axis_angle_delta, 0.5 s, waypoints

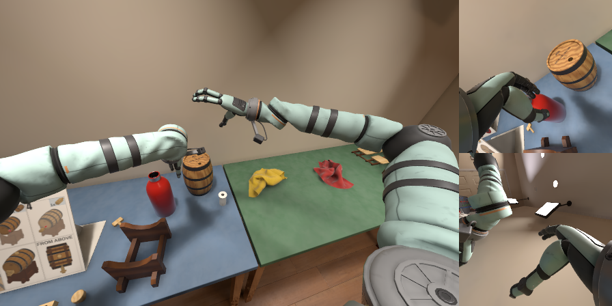R 540 -168 482, 66 59 -47, -1 63 77, 81, tips 13 -21 98, 18 99 98, 3 100 99. L 567 -43 270, 0 1 -100, -99 -15 0, 35, tips 12 -15 104, 17 -63 106, 3 -63 106. Base. Head -24 32. Camera 112 -42 651, 74 -34 -58, -40 -91 2

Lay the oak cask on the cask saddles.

right position: 0.0 0.2 0.1; rotation: 0.19 -0.47 -0.86 0.2; gripper: 8.0; thumb: -0.1 0.0 0.0; index: 0.0 0.1 -0.1; middle: 0.0 0.0 0.0
left position: 0.0 0.1 0.1; rotation: -0.93 0.36 -0.07 0.9; gripper: 3.4; thumb: 0.0 0.0 0.0; index: 0.0 0.0 0.0; middle: 0.0 0.0 0.0
base: 3.3 -5.8 3.9
head: 0.3 -0.1
